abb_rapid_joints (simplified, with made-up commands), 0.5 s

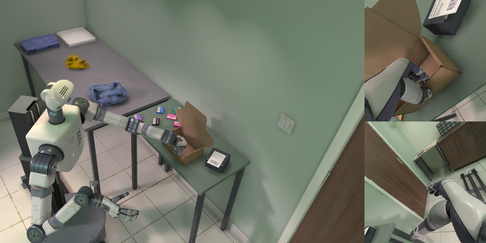R joints -3 29 12 144 17 -65 100, 502 -280 961, 77 58 -28, 60 -80 -2, 96, tips 15 -12 123, 21 106 124, 4 106 125, -13 107 122, -28 104 102. L joints 65 13 -46 72 7 -116 58, 668 200 871, -17 20 -97, -75 -66 0, 9, tips 16 -32 124, 22 -56 126, 3 -55 125, -13 -56 122, -28 -56 110. Torso joints 573. Base. Camera 746 -1158 2242, -4 77 -64, 99 13 9
T_ROB_R: MoveAbsJ [-2.7,29.2,11.7,143.8,17.3,-65.4,100.1], v10, fine, tool0;
T_ROB_R: g_MoveTo 96.0;
T_ROB_R: Set_thumb [14.9,-12.0,123.1];
T_ROB_R: Set_index [21.1,105.6,124.2];
T_ROB_R: Set_middle [3.9,106.3,125.3];
T_ROB_R: Set_ring [-12.6,106.7,121.6];
T_ROB_R: Set_little [-28.1,104.4,102.2];
T_ROB_L: MoveAbsJ [64.8,12.7,-45.8,72.1,7.5,-115.5,58.3], v10, fine, tool0;
T_ROB_L: g_MoveTo 8.6;
T_ROB_L: Set_thumb [15.6,-32.2,124.2];
T_ROB_L: Set_index [22.2,-56.2,125.5];
T_ROB_L: Set_middle [3.5,-55.3,125.0];
T_ROB_L: Set_ring [-12.7,-55.6,121.6];
T_ROB_L: Set_little [-27.6,-55.7,110.0];
Set_torso [573.0];
Set_base [0.0,0.0,0.0];

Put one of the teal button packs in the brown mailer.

T_ROB_L: g_MoveTo 25.8;
T_ROB_L: Set_thumb [15.4,-26.3,124.0];
T_ROB_L: Set_index [21.2,-67.2,125.5];
T_ROB_L: Set_middle [3.7,-67.2,125.0];
T_ROB_L: Set_ring [-12.6,-68.1,121.6];
T_ROB_L: Set_little [-27.0,-69.5,109.3];
